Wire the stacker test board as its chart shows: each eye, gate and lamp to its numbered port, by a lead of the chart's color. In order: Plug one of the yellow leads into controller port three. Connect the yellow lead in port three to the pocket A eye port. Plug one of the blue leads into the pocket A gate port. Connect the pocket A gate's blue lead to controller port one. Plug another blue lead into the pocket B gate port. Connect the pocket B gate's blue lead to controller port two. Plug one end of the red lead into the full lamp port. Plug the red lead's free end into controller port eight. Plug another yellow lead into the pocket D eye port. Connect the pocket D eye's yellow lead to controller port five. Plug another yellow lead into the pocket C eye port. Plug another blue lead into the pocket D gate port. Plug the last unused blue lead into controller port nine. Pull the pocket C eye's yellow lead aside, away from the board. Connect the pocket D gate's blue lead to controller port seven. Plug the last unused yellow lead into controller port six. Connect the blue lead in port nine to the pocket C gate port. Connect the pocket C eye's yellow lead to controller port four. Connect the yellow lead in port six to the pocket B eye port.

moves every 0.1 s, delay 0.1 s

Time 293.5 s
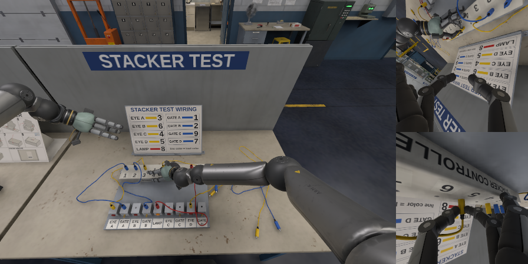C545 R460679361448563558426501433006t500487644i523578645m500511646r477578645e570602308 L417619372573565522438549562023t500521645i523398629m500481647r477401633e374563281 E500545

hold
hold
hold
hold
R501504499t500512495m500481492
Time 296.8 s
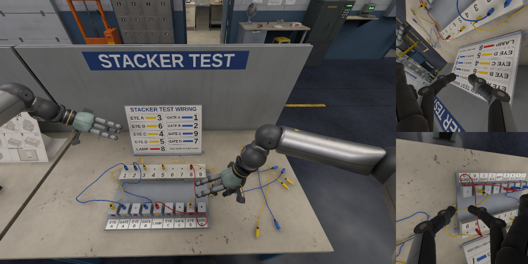C545 R534654313466593485406465495023t500478645i523602629m500519646r477602629e625577294 L417619372573565522438549562023t500521645i523398629m500481647r477401633e374563280 E500545

R547499473484510496500e525485478
R546499474484509495500e521484480
R547501473484509495500e518485481
R546505474484510494500e515486483
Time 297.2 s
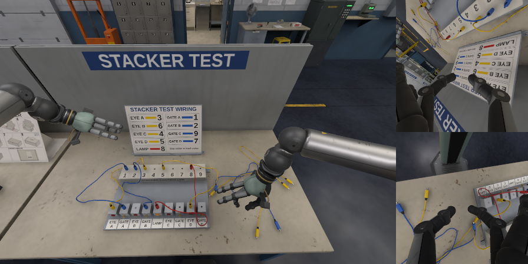C545 R554654301469590469405473517023t500478645i523602629m500519646r477602629e636570284 L417619372573565522438549562023t500521645i523398629m500481647r477401633e374563280 E500545

R543512475484510493500e510490488
R531527483485509493500
R516543492486508492500
R506551496486508492500e474523529
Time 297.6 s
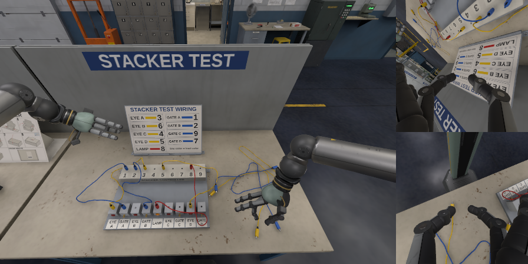C545 R567666294473584452407489535023t500478645i523602629m500519646r477602629e636571284 L416619372573565522438549562023t500521645i523398629m500481647r477401633e373563281 E500545

R501549499488507492500e471521529
R501539500492505494500e475518523
R500526499496503497500
R501513498
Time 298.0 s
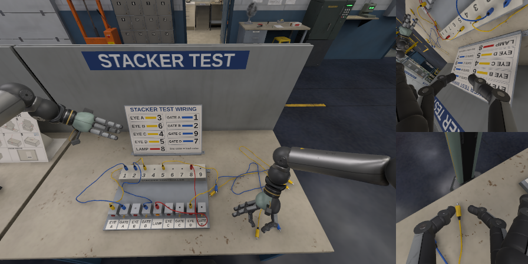C545 R568682293475578443410503543023t500478645i523602629m500519646r477602629e626579292 L417619371573565522438549562023t500521645i523398629m500481647r477401633e374562280 E500545

R501504497
hold
hold
hold
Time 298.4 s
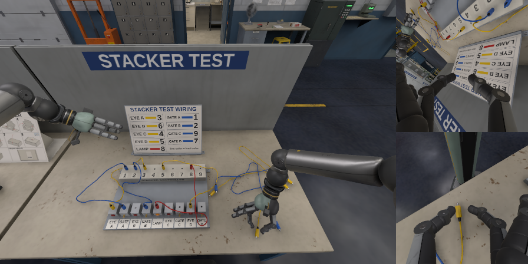C545 R568684293475579443410503543023t500478645i523602629m500519646r477602629e626579292 L416619372573565522438549562023t500521645i523398629m500481647r477401633e373563280 E500545

hold
hold
hold
R506509500500496500500
R510519501500492500500
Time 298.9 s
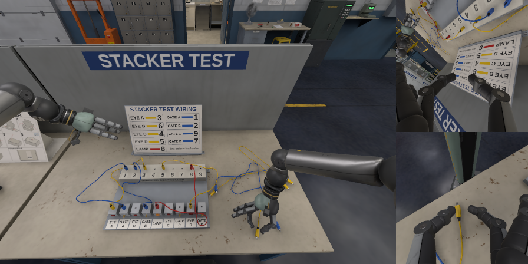C545 R568684293476579443410503543023t500478645i523602629m500519646r477602629e625580293 L417619372573565522438549562023t500521645i523398629m500481647r477401633e374563280 E500545

R508521501500493500500
R505518501500496500500
R503516499
R502513499501499499500
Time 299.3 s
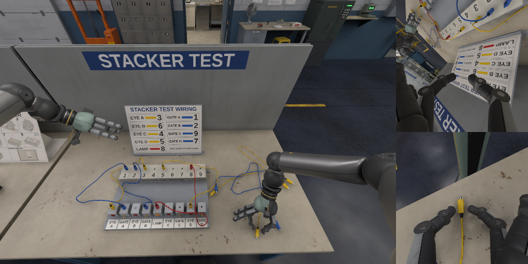C545 R571693294481578441406503535023t500478645i523602629m500519646r477602629e620584296 L417619372573565522438549562023t500521645i523398629m500481647r477401633e374562280 E500545

R501507498
R501504499501500500500m500501501
Rt500501500
hold
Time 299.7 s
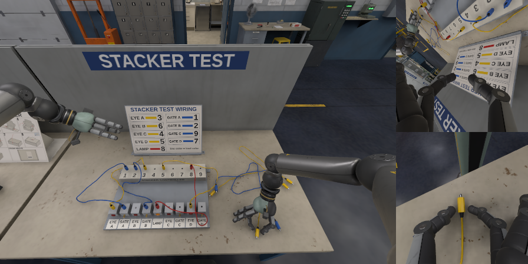C545 R571694295481579441406503534023t500478645i523602629m500519646r477603629e619585297 L417619372573565522438549562023t500521645i523398629m500481647r477401633e374563281 E500545

hold
Rr500499501
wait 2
Rt500504500m500498501
Rt500505500m500496501
hold
